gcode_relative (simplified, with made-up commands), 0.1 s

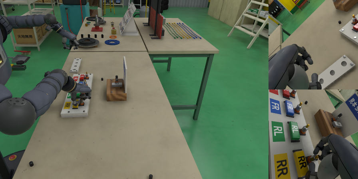R 444 -84 38, 4 2 -100, 75 66 4, 12, tips 17 28 106, 18 66 108, 6 44 68, -10 41 60, -22 40 54. L 400 418 124, 5 -1 -100, -96 26 -6, 14, tips 17 -27 106, 18 -67 108, 7 -44 74, -10 -40 66, -21 -39 60. Base. Camera 478 -926 621, 22 82 -52, 97 -24 3

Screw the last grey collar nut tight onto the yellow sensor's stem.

T1 G91 G1 X-0.2 Y0.8 Z1.0 A0.0 B0.2 C6.7 S11.6
T1 M100 (middle) 0.0 -0.6 1.0
T1 M100 (ring) 0.0 0.5 2.3
T1 M100 (little) 0.5 -1.6 2.2
T2 G91 G1 X0.0 Y0.0 Z0.0 A0.0 B0.0 C0.0 S13.4
